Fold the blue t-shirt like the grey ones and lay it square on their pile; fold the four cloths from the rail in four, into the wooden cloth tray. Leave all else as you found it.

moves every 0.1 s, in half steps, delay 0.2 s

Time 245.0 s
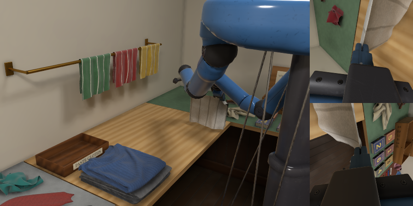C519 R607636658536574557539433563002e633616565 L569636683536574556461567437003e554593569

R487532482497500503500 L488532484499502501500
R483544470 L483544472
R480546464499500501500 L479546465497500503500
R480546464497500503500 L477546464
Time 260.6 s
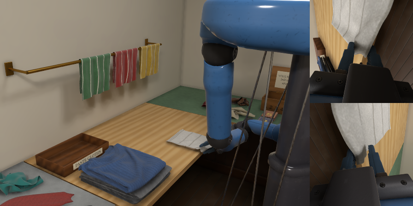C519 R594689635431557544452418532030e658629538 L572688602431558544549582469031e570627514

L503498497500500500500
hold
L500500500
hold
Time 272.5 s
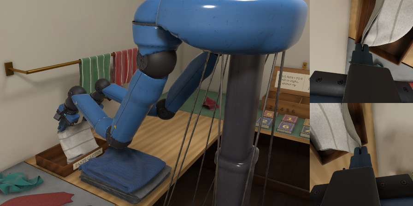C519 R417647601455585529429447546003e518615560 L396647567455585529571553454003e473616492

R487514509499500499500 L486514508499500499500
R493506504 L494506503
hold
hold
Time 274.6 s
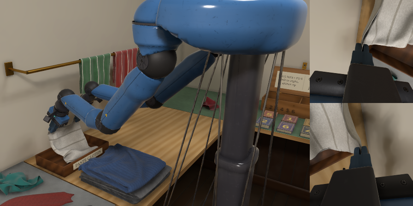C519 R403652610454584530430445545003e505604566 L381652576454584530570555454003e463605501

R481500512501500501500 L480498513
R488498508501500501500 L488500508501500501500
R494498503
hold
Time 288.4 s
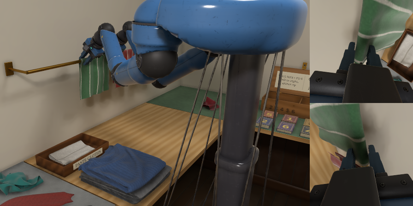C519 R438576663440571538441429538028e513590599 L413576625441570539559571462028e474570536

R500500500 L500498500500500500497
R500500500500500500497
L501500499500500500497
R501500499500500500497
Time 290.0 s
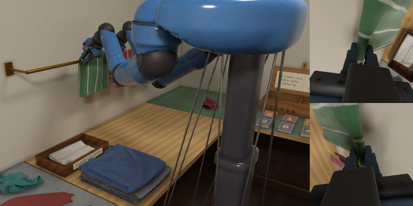C519 R438576663440570539441429538019e513590599 L413576625440570539559571462019e474570535

hold
hold
hold
hold
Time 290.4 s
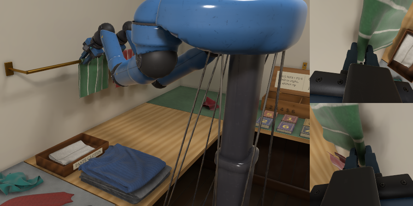C519 R438576663440570539441429538019e513590599 L413576625440570539559571462019e474570535

hold
hold
R503500497 L503500497
R506498497499500499500 L504498496
R507496496 L506496497
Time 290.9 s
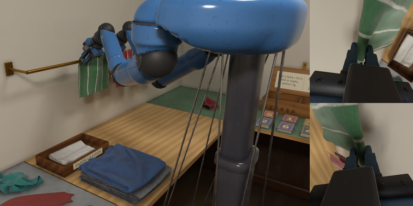C519 R438576663440570539441429538019e513590599 L413576625440570539559571462019e474570535

R507494496 L507496496
R509494495 L509494495
R510492493 L509492495
R510490493 L510492493499500499497
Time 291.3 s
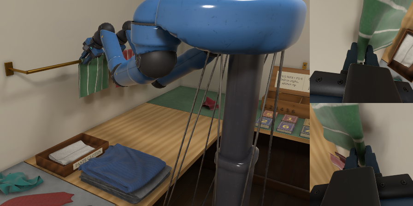C519 R438576663441571539441429538019e513590599 L413576625440570539559571462019e475570535

R512490492 L510492493
R512490492 L510492493
R510492493 L510492493
R510492493 L510492493
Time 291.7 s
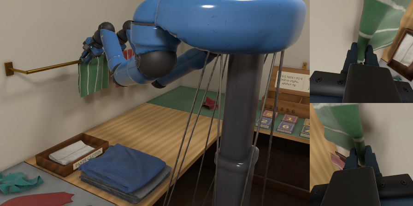C519 R438575662441571539441429538019e513590599 L414575625441571539559571462019e475570536

R510492493500500500497 L513492493500500500497
R509494495499500499497 L512492495
R507496496499500499497 L507496496500500500497
R503496500 L501496499
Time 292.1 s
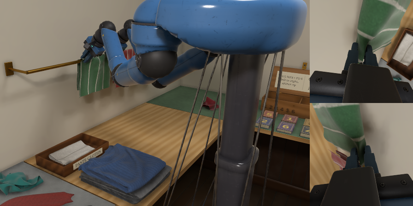C519 R440574661441571539441429538016e513590599 L416574624441571539559571462016e475571536

R500498500500500500497 L501498499499500499497
R501496499 L501496499
R504494496500500500497 L503494497500498500497
L504494496
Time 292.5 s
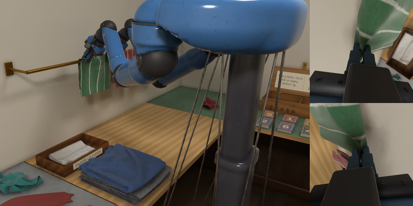C519 R441573661441571538440430539010e513590600 L416573623441571538560570461011e475571535

R506496497500500500497 L506494497500500500497
R506496497 L504496496
R503496497 L500496497
R500496497 L500498500
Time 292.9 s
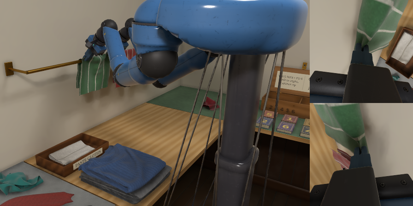C519 R442572661441571538440430539002e513590600 L417572623441571538560570461003e476571536

R501496499 L501498499
R503496497500500500507 L503498497500500500507
R503498497
hold
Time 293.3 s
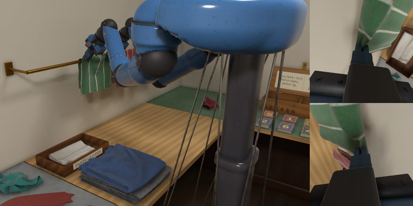C519 R442572660441571538440430539002e513590600 L417572623441571538560570461003e476571536

L500498500
hold
hold
hold
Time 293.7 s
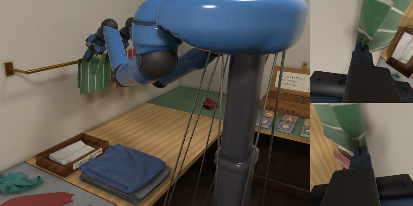C519 R442571660441571538440430539003e513590600 L418571622441571538560570461003e476571536

hold
R503486497501500501490 L504486496503500503490
R506472497503498506500 L506472495503500506500
R510456493505498509500 L510458493505500509500
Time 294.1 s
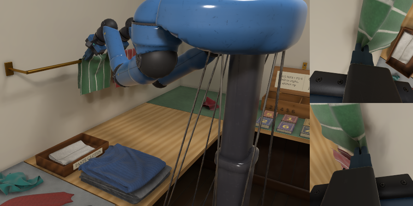C519 R442571660441571538440430539003e513590600 L418571622441571538560571462003e476571536

R514448492507500510500 L513446491507500510500
R516444491508500512500 L516444488508500512500
R516444488507500513500 L517444489508500512500
R516444488507500513500 L517446489507500513500
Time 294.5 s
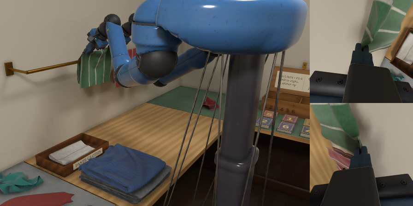C519 R444562659436565541445424535002e513589601 L420561621436565541555576465003e478571536

R519444488508500512500 L519444488507500513500
R522444488508500512500 L522444485508500512500
R523446487508500512500 L523444484508498512500
R526448484508500512500 L525448483508498512500
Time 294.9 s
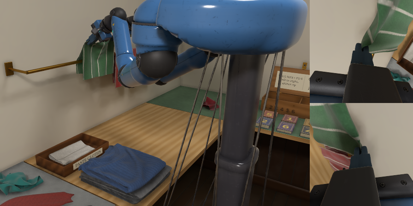C519 R448549656431557544452418531002e513587603 L424549618431557545547582469003e481572537

R528450480507500510500 L528450483508500512500
R531456480507500510500 L529456481505500512500
R532462481508500512500 L531464480505500512500
R535468479507500513500 L536468477508500512500
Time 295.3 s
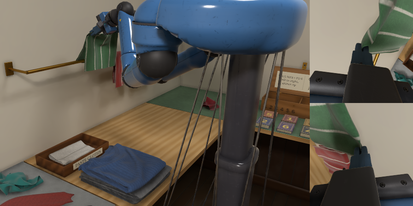C519 R454538652426548547459412526002e514586605 L430538614426548548540588474003e484572538

R538472473505500512500 L539472475508500512500
R542474472507500510500 L544474473507500510500
R545478472507498510500 L544478471507498510500
R538484476505498509500 L538484476505498509500
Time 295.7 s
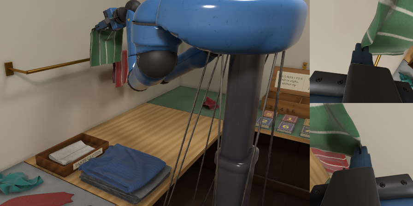C519 R462531647423539550468408522002e517587606 L438532609423539550533592479003e490576538

R528490483504500507500 L528490483504500507500
R513496491 L513496491
hold
R497500500
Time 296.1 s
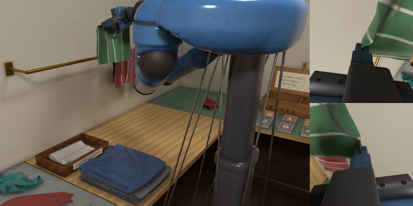C519 R470528643420532551473405518002e520589607 L445528604421532551527595482003e496579537

hold
hold
B498498495
B495493486
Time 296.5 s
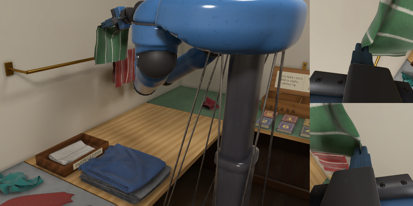C519 R469529643420533551473405518002e520589607 L445529605421533551527594482003e496580537

B491487476
B487481466
B483476456
B480472447
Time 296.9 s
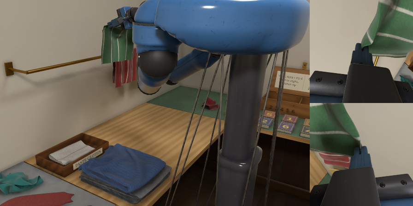C519 R481528648423533555473406519002e528589610 L454529611424533556527594481003e501580540

B477470441
B475467436
L502496493 B473465432
B473465430
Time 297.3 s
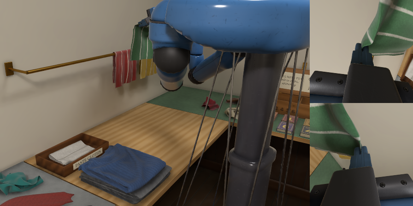C519 R525529664433533567477405524002e562589616 L493529632434533567523594476003e524580552

B473465430
B473465431
B474466435
B477469439
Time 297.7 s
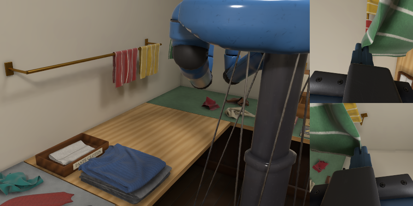C519 R582529671449533580483405528002e607589617 L543529646450533580517595472003e556580562

B480472446
B482476453
B485481462
R492498500 B490486472
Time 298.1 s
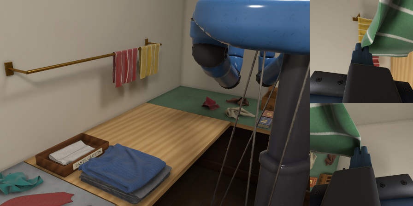C519 R630528667464532588488405530002e647589610 L588528650465532588512595470003e587580565

B494491483
hold
hold
hold
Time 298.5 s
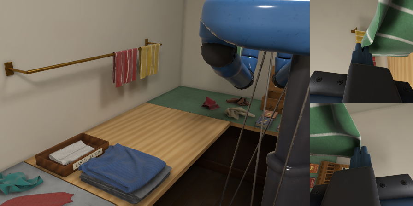C519 R650528663471532590491405531002e665589603 L607528649471532590509595469003e601580564

hold
hold
hold
R500510497499504501500 L497510503499504501500
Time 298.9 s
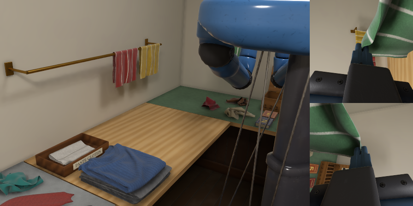C519 R647528663471533590490405531002e665589603 L604529650472533590510595469003e601580564

R489524500497508500500 L485524511497508500500
R476538500494510500500 L471538519494510500500
R470548500493514498500 L464548523492514500500
R469554499492516497500 L464552523493516498500
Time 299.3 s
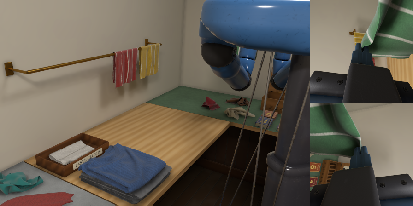C519 R648532663474534591492406533002e663591602 L604532651475534591508594467003e599582565

R473554498492516500500 L469554523493516498500
R478552496492516500500 L474552522492516500500
R478552496492516500500 L474552522492516500500
R476554498492516500500 L474554522492514500500
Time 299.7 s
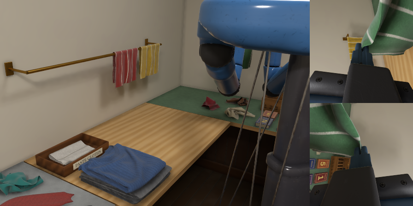C519 R641544663485540591495408539002e653598596 L596544656486540591505592461003e589588565

R475556499492516500500 L471556521492514500500
R472556499493516498500 L471556521492516500500
R473556498493516498500 L472556523493516498500
R475556496492514500500 L474554522493516498500
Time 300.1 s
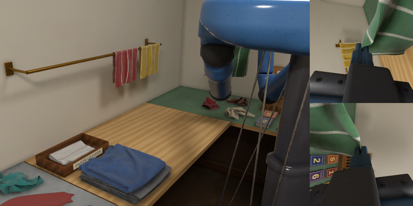C519 R635556663496545589500411545002e645605588 L590556661496545589500589454003e580594565

R476554498492514500500 L477554519492516500500
R476556498492516500500 L478554520493516501500
R475556499492516500500 L476556522493514501500
R472556499492516500500 L476558522492514500500
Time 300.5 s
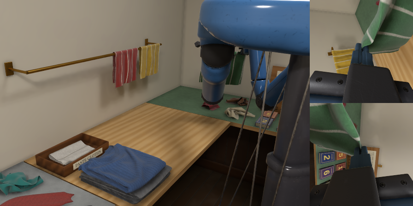C519 R630569662507550586505414550002e640610580 L584568666507551586495586450003e571598564

R472556499491516502500 L476556522491516502500
R469558499493514504500 L475556523491516502500
R469558499491514502500 L475556526491516502500
R469558499490516504500 L476558527493516504500
